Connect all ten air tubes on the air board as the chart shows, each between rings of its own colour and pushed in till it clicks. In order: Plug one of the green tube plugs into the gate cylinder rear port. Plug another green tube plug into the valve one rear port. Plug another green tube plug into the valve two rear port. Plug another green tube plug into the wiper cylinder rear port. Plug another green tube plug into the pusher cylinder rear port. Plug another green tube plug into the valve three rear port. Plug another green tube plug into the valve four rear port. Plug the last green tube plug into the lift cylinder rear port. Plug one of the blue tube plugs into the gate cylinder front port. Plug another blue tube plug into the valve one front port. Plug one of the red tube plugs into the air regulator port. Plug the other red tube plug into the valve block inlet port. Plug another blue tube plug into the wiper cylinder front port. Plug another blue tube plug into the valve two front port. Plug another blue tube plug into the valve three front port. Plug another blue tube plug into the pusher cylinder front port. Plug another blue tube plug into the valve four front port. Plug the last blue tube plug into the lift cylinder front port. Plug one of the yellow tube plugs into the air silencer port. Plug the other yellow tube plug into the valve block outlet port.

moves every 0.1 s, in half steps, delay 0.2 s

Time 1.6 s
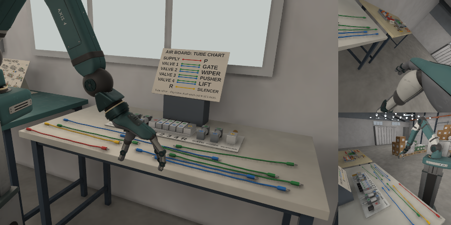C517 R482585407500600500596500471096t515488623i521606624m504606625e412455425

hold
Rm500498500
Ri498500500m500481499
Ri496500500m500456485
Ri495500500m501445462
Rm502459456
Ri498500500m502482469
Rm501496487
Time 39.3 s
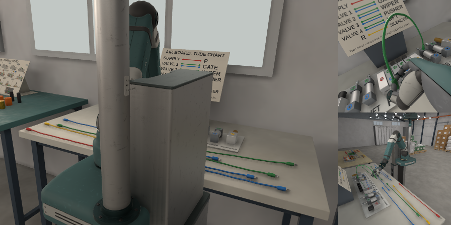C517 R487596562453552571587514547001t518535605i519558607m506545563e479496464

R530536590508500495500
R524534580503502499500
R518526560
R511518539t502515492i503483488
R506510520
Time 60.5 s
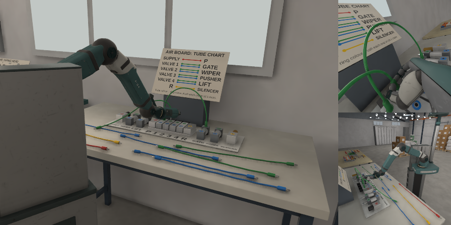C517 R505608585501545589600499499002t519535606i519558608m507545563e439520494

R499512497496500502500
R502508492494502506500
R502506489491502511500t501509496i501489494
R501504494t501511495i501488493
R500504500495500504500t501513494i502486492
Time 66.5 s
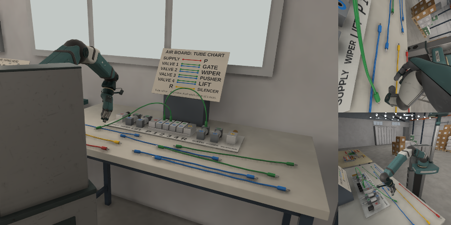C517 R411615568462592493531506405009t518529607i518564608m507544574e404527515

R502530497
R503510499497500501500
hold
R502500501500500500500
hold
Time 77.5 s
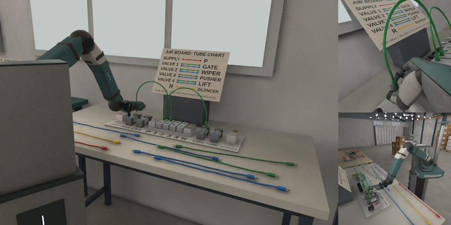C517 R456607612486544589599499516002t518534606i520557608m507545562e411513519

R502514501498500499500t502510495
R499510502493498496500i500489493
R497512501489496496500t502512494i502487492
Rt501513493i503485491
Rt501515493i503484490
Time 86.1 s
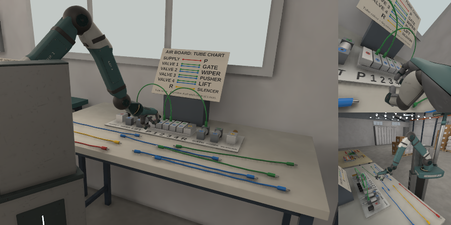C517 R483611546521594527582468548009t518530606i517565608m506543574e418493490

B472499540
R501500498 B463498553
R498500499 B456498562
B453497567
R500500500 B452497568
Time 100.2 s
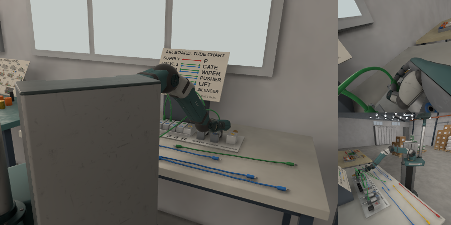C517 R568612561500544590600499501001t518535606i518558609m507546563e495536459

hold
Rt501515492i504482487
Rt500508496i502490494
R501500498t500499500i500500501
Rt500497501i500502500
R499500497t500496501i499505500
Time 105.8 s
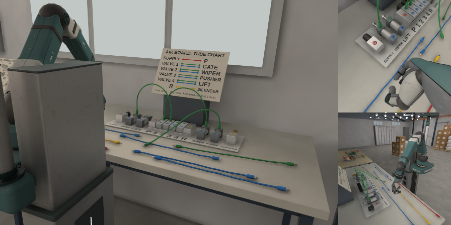C517 R407597578447573543574565481010t518529606i518565608m507543574e404492484

B433499505
B431499505
B430499505
B431500505
B434500505
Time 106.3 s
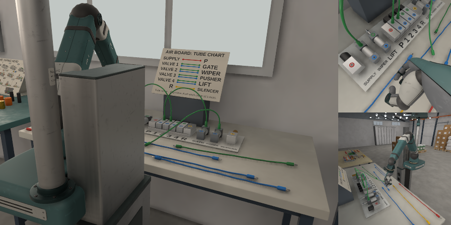C517 R441597564446573542574565483010t518529606i518565608m507543574e437492472

B438499507
B442499506
B448500503
B455500502
B462500504
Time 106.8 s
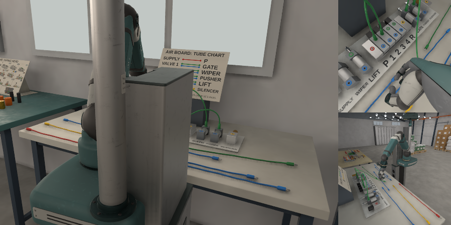C517 R468597553445573541575565484010t518529606i518565608m507543574e467492461

R497500501 B470500504
B479500502
B489500501
hold
hold
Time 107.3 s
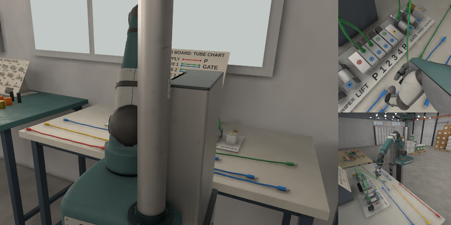C517 R479597549445573541575565485010t518529606i518565608m507543574e480492456

hold
hold
R491514476485506502500 B500500500
R480528451467512504500
R477536430451516503500
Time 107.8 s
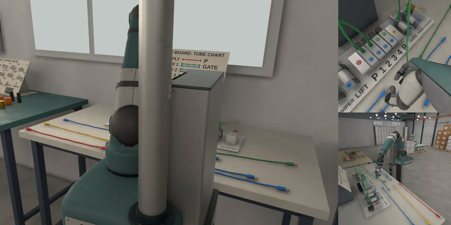C517 R477599547445574538574564481010t518529606i518565608m507543574e480492456

R476536420443520501500
R483530431438524498500
R493520454438526495500
R505514480438526491500
R514512499439526489500
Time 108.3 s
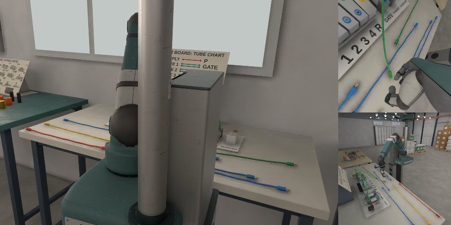C517 R473607528451587504564539434010t518529606i518565608m507543574e478501465

R517526506443524487500
R517544506452520487500
R511552502468512490500
R504548498484506495500
R501528498
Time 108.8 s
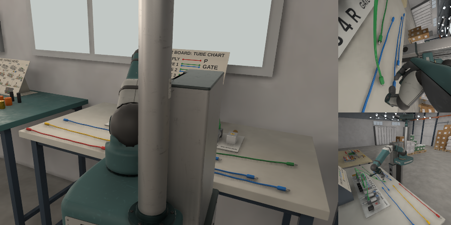C517 R477617528459588476552501415010t518529606i518565608m507543574e479529482

hold
hold
R501500498
hold
R499502497
R499514490
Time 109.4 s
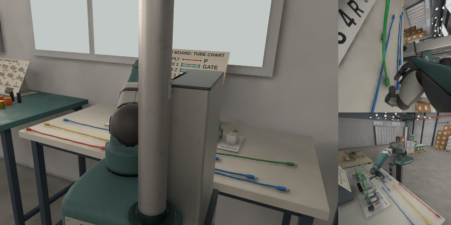C517 R477619528459588475552500415010t518529606i518565608m507543574e479533483

R500528484
R502534485
R501532491
R499520497
hold
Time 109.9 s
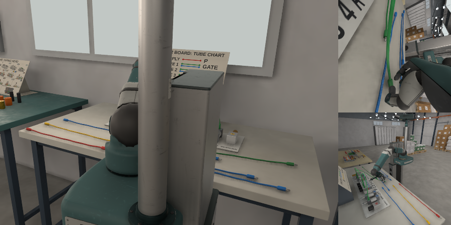C517 R477625525459588475552500415010t518529606i518565608m507543574e479534484

hold
hold
Rt500504500i500495500
hold
Rt500504500i501495500
Ri501495500
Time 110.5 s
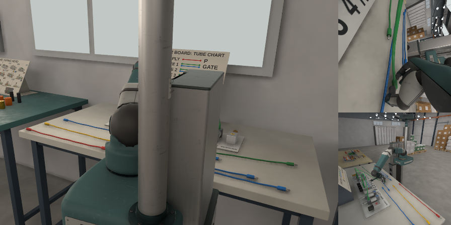C517 R477627525459588475552500415007t518531606i518562608m507543574e479534484

Rt500501500i500497500
Rt501504497i501494496m500500499
Rt501511493i502489492m500500497
Rt502516490i504484489
Ri503485490m500500497
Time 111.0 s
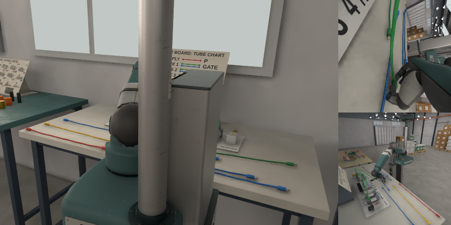C517 R477627525459588475552500415002t518534606i518558607m507544572e479534484

Rt501516492i503484491m500500497
Rt501511495i503488494m500500497
Rt500507497i500491496m500500497
Rm500500497
Rt502506497i497492495m500500497
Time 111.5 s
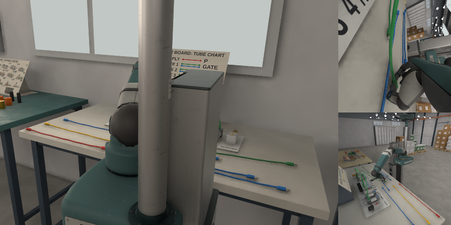C517 R477627525459588475552500415001t517535605i523557608m507544568e479534484

Rt502507497m500500497
R500494500
R500480500
R502468501504500500500i502492495m500501499
R505458503513496506500
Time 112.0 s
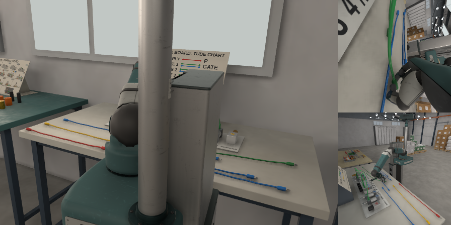C517 R477626525459588475552500415001t518534606i518558608m507544564e479533483

R510456506523492509500
R513462510529490510500t501508496i501491494m500501499
R513468513531488511500
R513470513532486510500t501509496i502490494
R514472511534484509500
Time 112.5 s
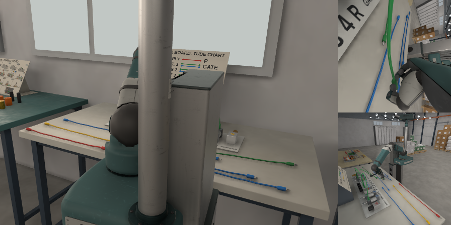C517 R479616527454588488556519420002t518534606i518558608m507545563e481516476

R514472511537482508500t501511495i502488493
R515470514538482507500t502512494i503487492
R517470518542480504500t502514493i503485491
R519472519544478501500t502516491i504484489
R519472519545476499500t502517491i504483489
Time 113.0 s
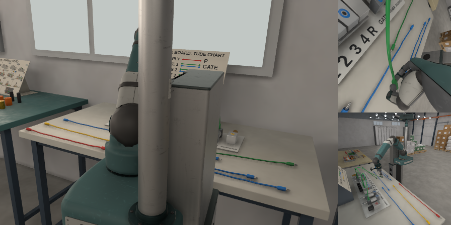C517 R484608532447584510566548441002t518534606i518558608m507545562e483500464

R521470520549472497500
R524472522552472491500
R528474524552472487500
R529478525551472484500
R533484527550472479500
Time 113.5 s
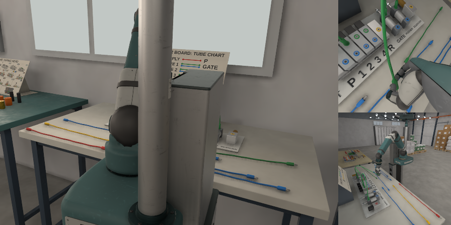C517 R489600539445577533577562486001t519535606i518557608m507545562e485489451

R534488530550474474500
R535492531550476472500
R536498533549478469500
R540506543548482466500
R544514555545484464500
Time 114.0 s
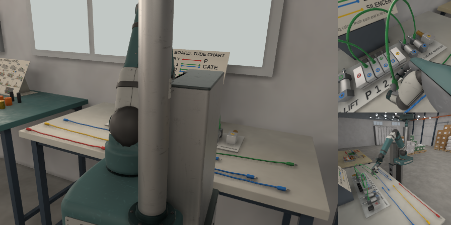C517 R499596548452568555587534535001t519535606i518557608m507545562e487487449

R544522571538488467500
R540530585524494479500
R535536589512498491500
R529536583
R524530568
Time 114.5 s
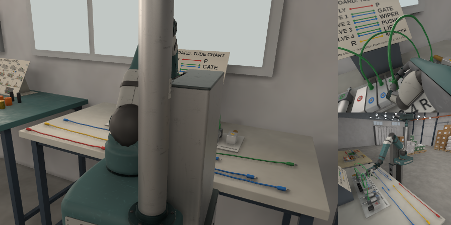C517 R509600566460561569587502549001t519535606i518557608m507545562e493502464

R517520550
R512514531
R506508513t501515492i503485489
Rt501511495i503488492
R501500498500500500500t500506498i502492495m500500499
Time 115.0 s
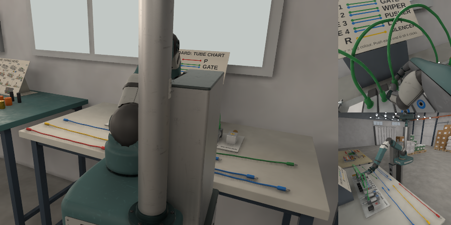C517 R513606580461560570588501548001t519535606i518557608m507545562e495511471

Ri502492495
hold
Rt500507497m500500501
R501502503
R504510505
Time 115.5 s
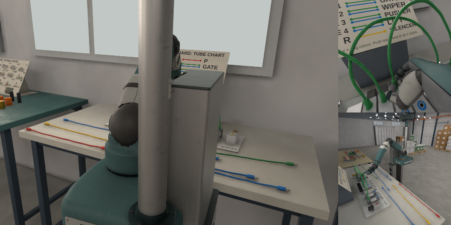C517 R513606580461560570588501548002t518534606i519557608m507545562e495511471

R507518504
R505520503
R502516501501500498500
R498514499507496492500
R497510498509496489500
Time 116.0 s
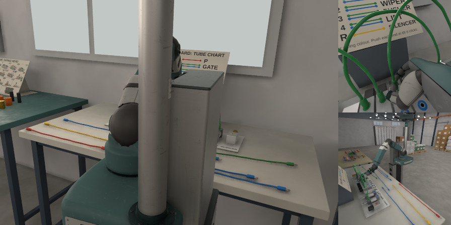C517 R514610581462560570588500548002t518534606i519557608m507545563e496514473

Rt500510495i501490494
Rt500512494i502488493
R500504500t501514494i503487492
Rt500515493i503485491
R498506499t501517491i504484489
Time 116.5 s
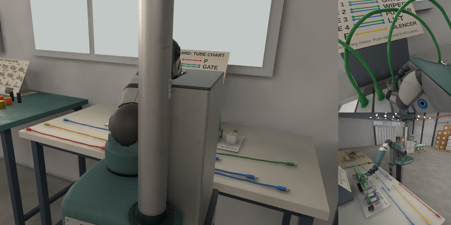C517 R514611581463559572587494550002t519534606i518557607m507545563e496516474

R498512499499498497500
R498518499
R497520501
R498524499501500498500
R498526499
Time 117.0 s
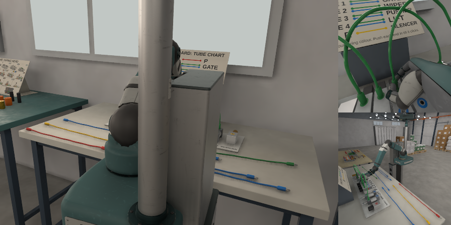C517 R514612581463560571586493550001t520535605i519557607m507545563e496517474

R498528499498498499500t499515493
R498522499
R499518497t499516492i503484491
R498510499497500501500
R498504499
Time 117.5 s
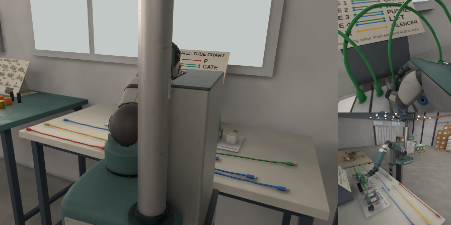C517 R514614581464559572586490551001t521535605i519557607m507545563e496519475

R498496499
R498494499
R497494501
hold
hold
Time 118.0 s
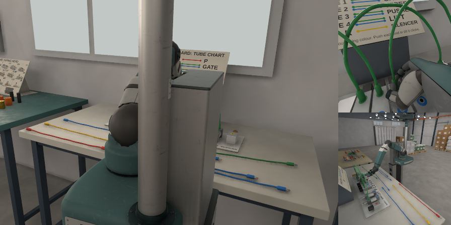C517 R514613581464560571586492551001t519535606i519557608m507545563e496517474

R500498500t501514493i502486491
R500500500t501506497i501494497
Rt500499500i500501500
R501500498t500497501i500503500
R504498489t500495501i500504500
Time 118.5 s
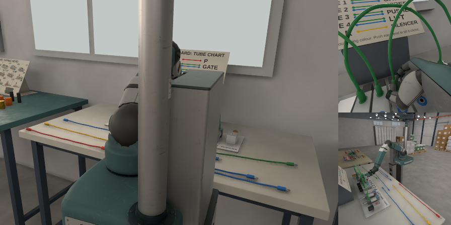C517 R514613581464560571586491551003t519533606i519558608m507545563e496517475

R510496476500502500500t499495500i499506499m500499504
R513488463500504500500t498497499i498505499m500498507
R509480454500504500500t498500500m500498507
R498474445t499501500i499500500m500499507
R488470434499502502500
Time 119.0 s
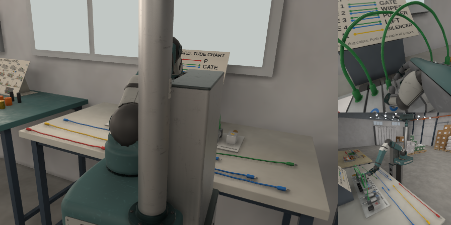C517 R517611573466560572587491549010t518528606i518565607m507543569e497512471

R478466419494502506500m500501503
R474466403487506513500
R477472395474512528500
R479480392459520541500
R480484385453526544500
